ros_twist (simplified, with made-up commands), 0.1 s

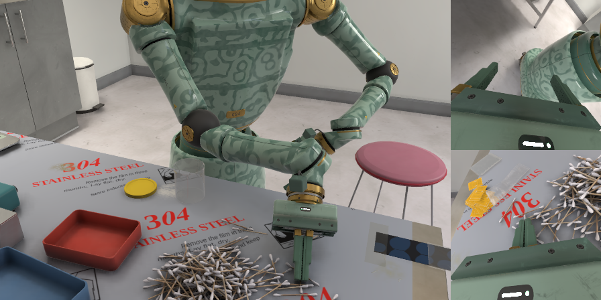R 740 -128 635, 67 -41 -62, -52 -86 1, 1. L 324 79 560, -31 -70 -65, -95 21 23, 110. Camera 1153 -435 1134, -82 33 -46, 38 93 0

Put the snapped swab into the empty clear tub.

right_twist: {linear: {x: 0.002, y: -0.001, z: 0.013}, angular: {x: 0.13, y: 0.32, z: 0.00}}
right_gripper: {position: 0.000}
left_twist: {linear: {x: 0.000, y: 0.000, z: 0.000}, angular: {x: 0.00, y: 0.00, z: 0.00}}
left_gripper: {position: 0.110}
